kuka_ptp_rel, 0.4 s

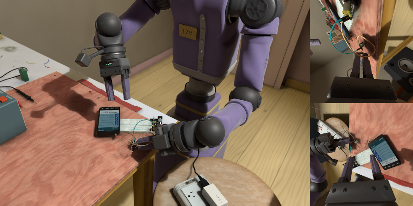R joints 49 27 -36 115 -125 97 44, 392 -43 119, 27 40 -87, 25 -91 -34, 40. L joints 22 11 -1 89 -113 78 173, 419 61 31, 32 -82 -48, 32 57 -76, 6. Torso joints 280. Camera 769 357 477, -66 -49 -57, -62 79 3

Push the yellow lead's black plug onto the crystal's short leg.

R: PTP_REL {A1 0.33, A2 0.78, A3 0.93, A4 0.01, A5 1.09, A6 0.40, A7 -0.55}
L: PTP_REL {A1 8.50, A2 0.54, A3 -5.02, A4 -6.86, A5 -5.01, A6 8.34, A7 -0.30}
L: GRIP(1.4)
